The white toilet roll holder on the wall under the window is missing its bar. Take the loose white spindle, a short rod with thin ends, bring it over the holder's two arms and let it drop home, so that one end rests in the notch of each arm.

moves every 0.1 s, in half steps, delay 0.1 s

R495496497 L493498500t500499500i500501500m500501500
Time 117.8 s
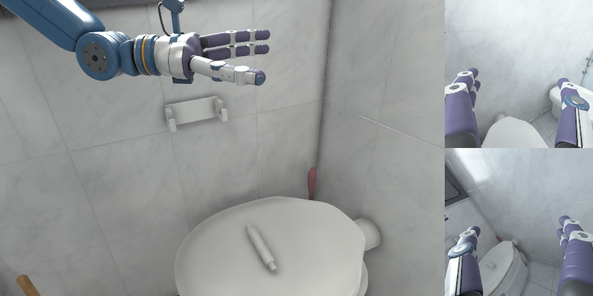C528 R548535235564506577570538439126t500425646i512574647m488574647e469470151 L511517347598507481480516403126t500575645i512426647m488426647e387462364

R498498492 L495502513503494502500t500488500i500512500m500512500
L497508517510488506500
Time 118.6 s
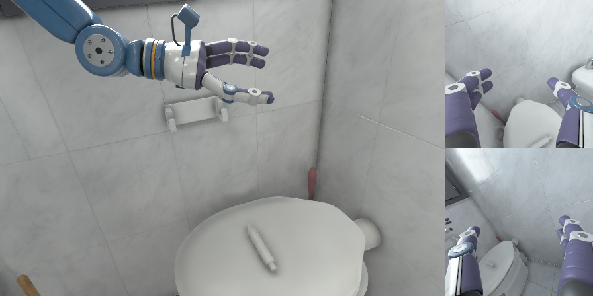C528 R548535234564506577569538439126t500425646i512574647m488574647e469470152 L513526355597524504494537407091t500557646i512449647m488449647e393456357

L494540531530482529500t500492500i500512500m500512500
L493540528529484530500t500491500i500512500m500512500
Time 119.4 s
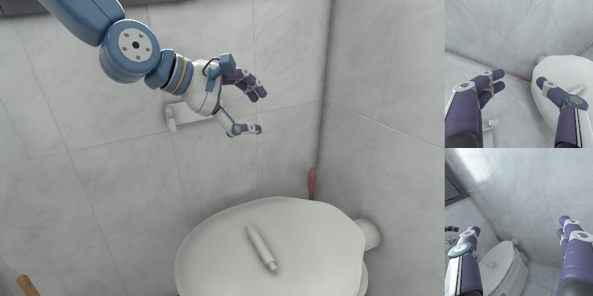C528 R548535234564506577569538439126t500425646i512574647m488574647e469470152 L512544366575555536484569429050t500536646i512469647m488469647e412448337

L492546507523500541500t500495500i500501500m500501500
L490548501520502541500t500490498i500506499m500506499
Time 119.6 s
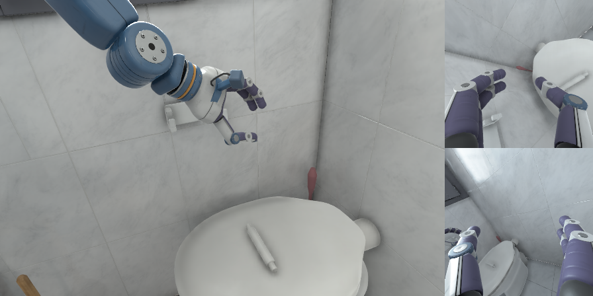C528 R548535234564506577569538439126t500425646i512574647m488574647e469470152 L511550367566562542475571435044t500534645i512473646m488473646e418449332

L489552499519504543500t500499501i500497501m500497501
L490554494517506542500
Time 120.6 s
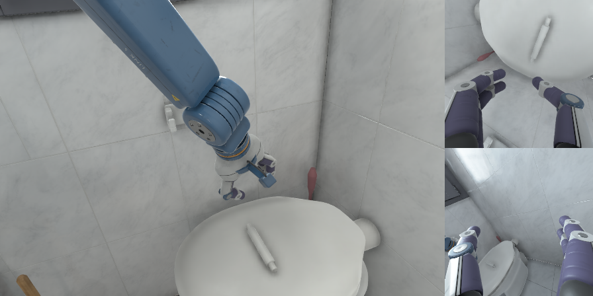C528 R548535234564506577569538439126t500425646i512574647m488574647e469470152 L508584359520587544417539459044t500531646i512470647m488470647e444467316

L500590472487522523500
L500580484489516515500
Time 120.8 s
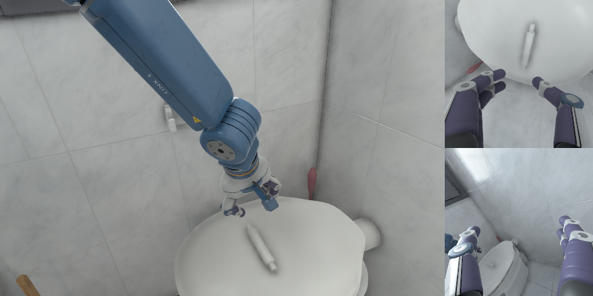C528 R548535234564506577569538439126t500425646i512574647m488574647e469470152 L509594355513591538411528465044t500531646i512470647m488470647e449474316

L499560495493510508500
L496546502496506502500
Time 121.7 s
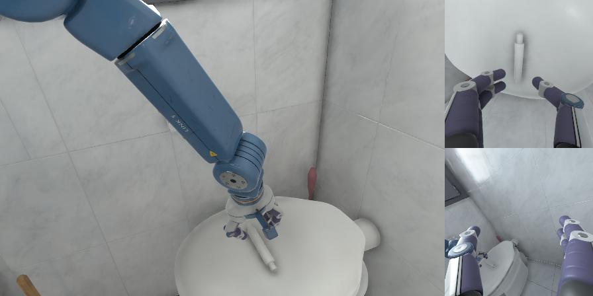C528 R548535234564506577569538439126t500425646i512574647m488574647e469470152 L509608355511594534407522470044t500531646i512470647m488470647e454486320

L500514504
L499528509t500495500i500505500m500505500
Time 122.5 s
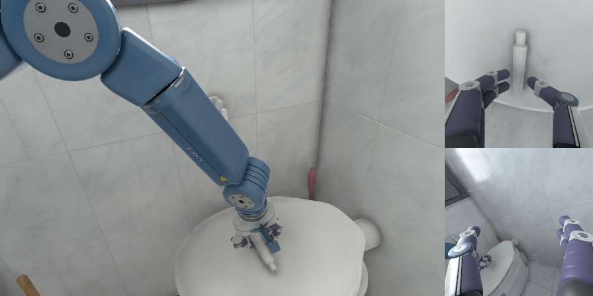C528 R548535234564506577569538439126t500425646i512574647m488574647e469470152 L511623359511594533407521470026t500521645i512478646m488478646e456500324

L498522508
L497514505
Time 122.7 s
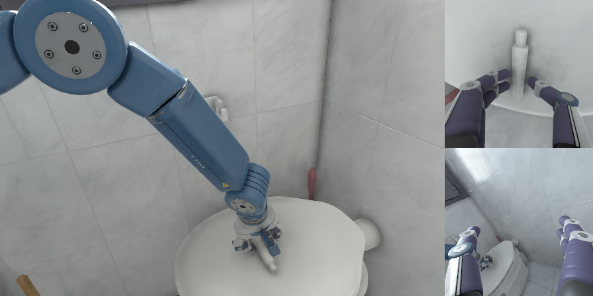C528 R548535234564506577569538439126t500425646i512574647m488574647e469470152 L512626361511594533407521470029t500523645i512477647m488477647e456504325

L495506501
L496500500
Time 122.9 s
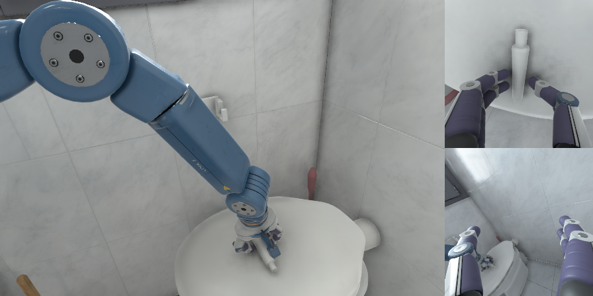C528 R548535234564506577569538439126t500425646i512574647m488574647e469470152 L512627361511594533407521470030t500524645i512477647m488477647e456506326

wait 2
Lt500495500i500506499m500506499
hold
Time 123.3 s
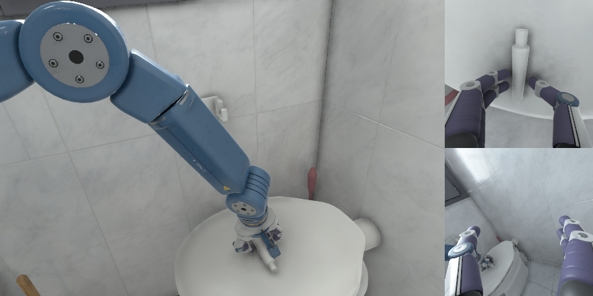C528 R548535234564506577569538439126t500425646i512574647m488574647e469470152 L512627361511594533407521470030t500524645i512477647m488477647e456506326

Lt500495500i500506500m500506500
Lt500495500i500505500m500505500
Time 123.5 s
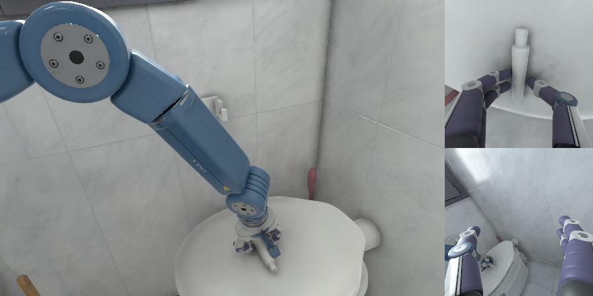C528 R548535234564506577569538439126t500425646i512574647m488574647e469470152 L512627361511594533407521470023t500520645i512480647m488480647e456506326

Lt500496500i500505500m500505500
Lt500501500i500500499m500505500
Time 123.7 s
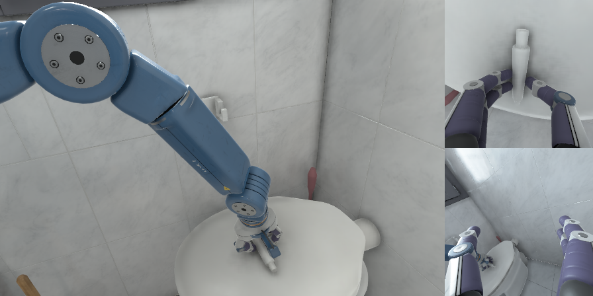C528 R548535234564506577569538439126t500425646i512574647m488574647e469470152 L512627361511594533407521470019t500518645i512482647m488483647e456507326

Lt500497499i500504499m500503499
Lt500491496i500507497m500506497
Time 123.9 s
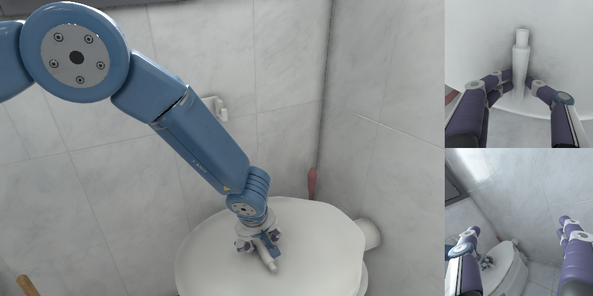C528 R548535234564506577569538439126t500425646i512574647m488574647e469470152 L512627361511594533407521470018t500518646i512483647m488484647e456506326

Lt500486494i500511496m500509496
hold
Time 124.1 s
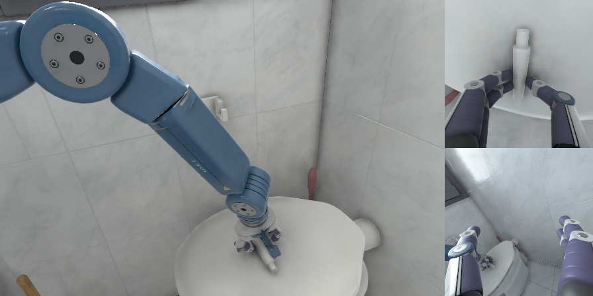C528 R548535234564506577569538439126t500425646i512574647m488574647e469470152 L512627361511594533407521470017t500518645i512483647m488485647e456506326

L494494499
L493478500t500488496
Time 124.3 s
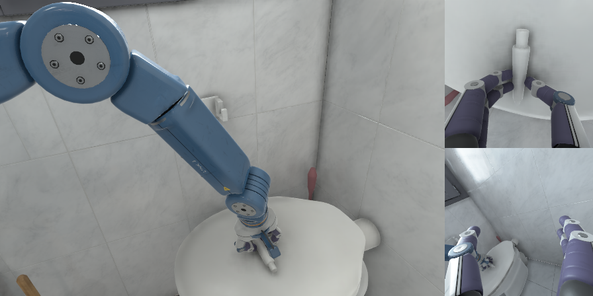C528 R548535234564506577569538439126t500425646i512574647m488574647e469470152 L512628361511594533407521470016t500517645i512484646m488485646e456507326

L495460501501496498500
L495446501501488498500
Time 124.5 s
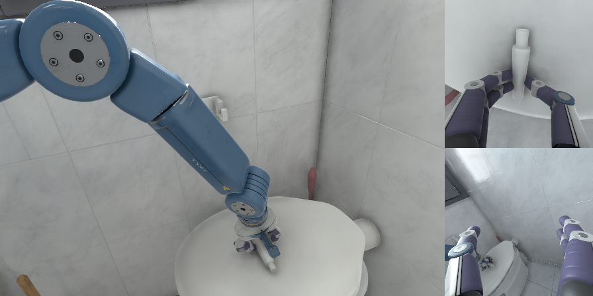C528 R548535234564506577569538439126t500425646i512574647m488574647e469470152 L512626361511594533407521470016t500517645i512484646m488485646e456505326

L495438501504478498500
L492430502506468497500
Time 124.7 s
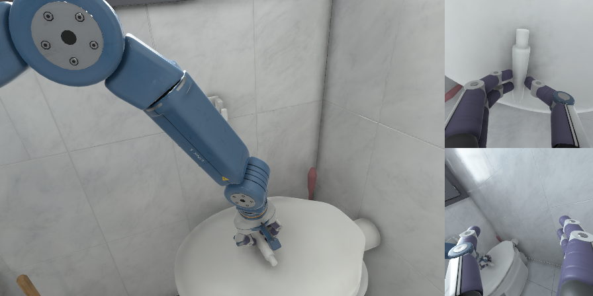C528 R548535234564506577569538439126t500425646i512574647m488574647e469470152 L512621361510594534408522467016t500517645i512484646m488485646e456501325

L490422506508464498500
L488418509508464498500
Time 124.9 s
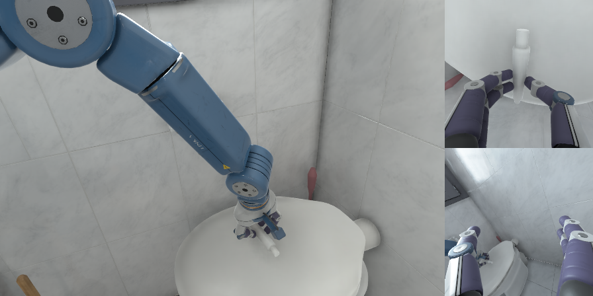C528 R548535234564506577569538439126t500425646i512574647m488574647e469470152 L511614362508593536413524457016t500517645i512484646m488485646e455495324

L485416510509462496500
L483414513509460496500
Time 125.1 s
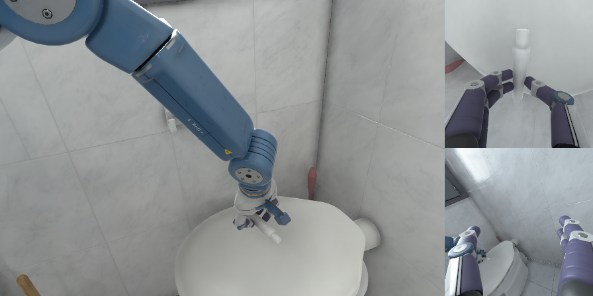C528 R548535234564506577569538439126t500425646i512574647m488574647e469470152 L510606363504592540419526447016t500517645i512484646m488485646e454490323

L481418517508462498500
L481420521506462497500
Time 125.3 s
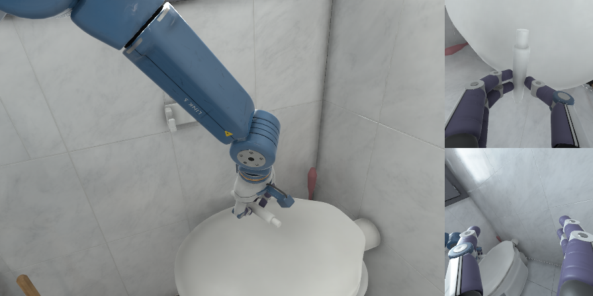C528 R548535234564506577569538439126t500425646i512574647m488574647e469470152 L509597364499590543428529437016t500517645i512484646m488485646e452484321

L478420522506462497500
L475420523508462498500
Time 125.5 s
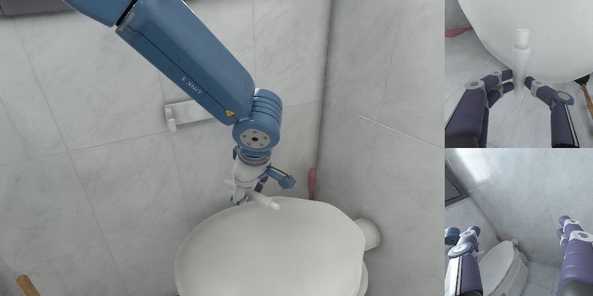C528 R548535234564506577569538439126t500425646i512574647m488574647e469470152 L507589366494589544437531429016t500517645i512484646m488485646e450480322

L473422526508462498500
L473422531509460496500
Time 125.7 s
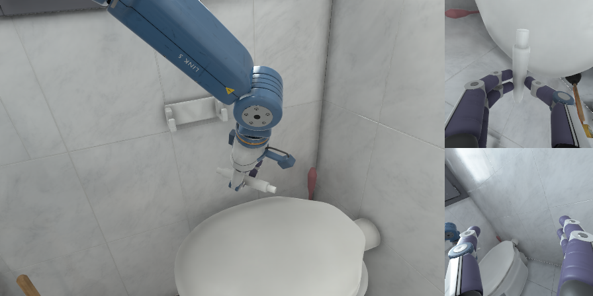C528 R548535234564506577570538439126t500425646i512574647m488574647e469470152 L505581369489588545448534422016t500517645i512484646m488485646e448476322

L471426534509460496500
L468428535508462498500
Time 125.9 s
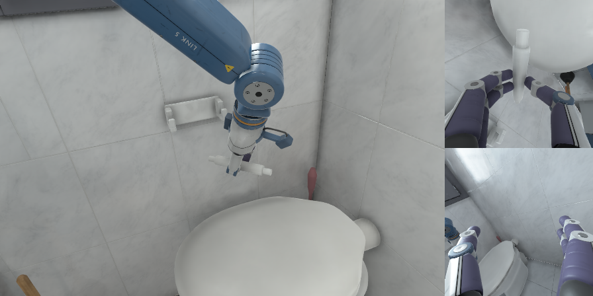C528 R548535234564506577569538439126t500425646i512574647m488574647e469470152 L502573372484587546460537416016t500517645i512484646m488485646e446472323

L465430537508462498500
L465432540508462498500
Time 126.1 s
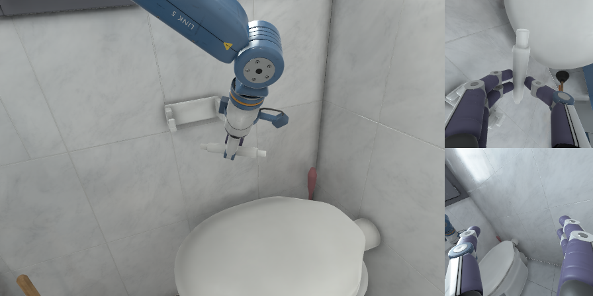C528 R548535234564506577569538439126t500425646i512574647m488574647e469470152 L499566376479586546473539412016t500517645i512484646m488485646e444470325

L463436544508462498500
L462440550508462498500
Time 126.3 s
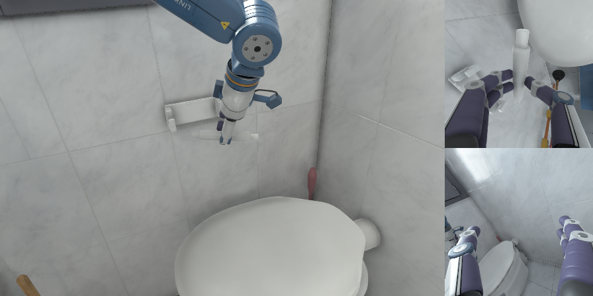C528 R548535234564506577570538439126t500425646i512574647m488574647e469470152 L496559380473586544486542410016t500517645i512484646m488485646e441468328

L460446553509462496500
L459454555508464498500
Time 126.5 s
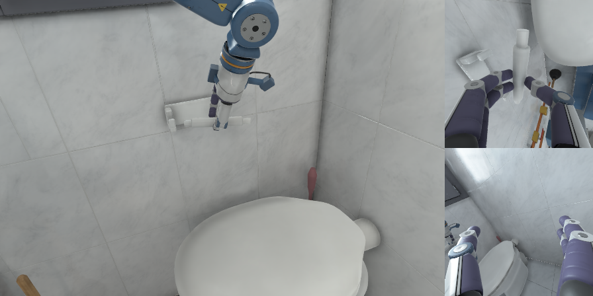C528 R548535234564506577569538439126t500425646i512574647m488574647e469470152 L492552385468585543499544410016t500517645i512484646m488485646e439467332

L459462555508466498500
L463474553508468498500
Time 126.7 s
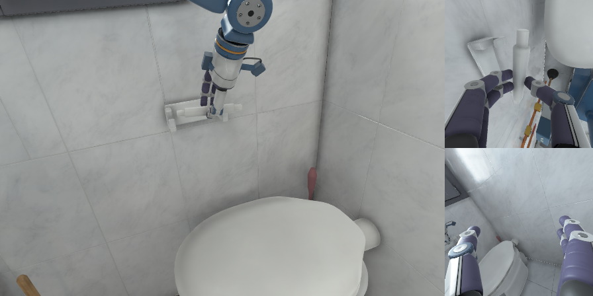C528 R548535234564506577570538439126t500425646i512574647m488574647e469470152 L488547391464584540511547412016t500517645i512484646m488485646e437467336

L469484547505474499500
L477492540503486499500
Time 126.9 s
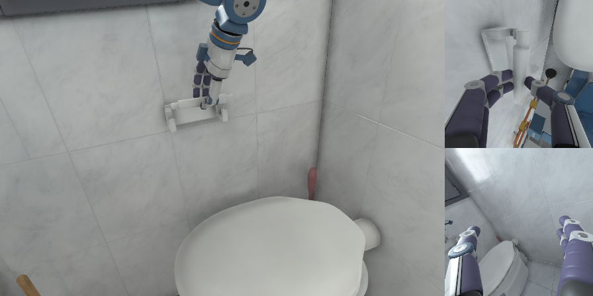C528 R548535234564506577570538439126t500425646i512574647m488574647e469470152 L485544397460584538522549415016t500517645i512484646m488485646e435469340

L483496530
L487500515
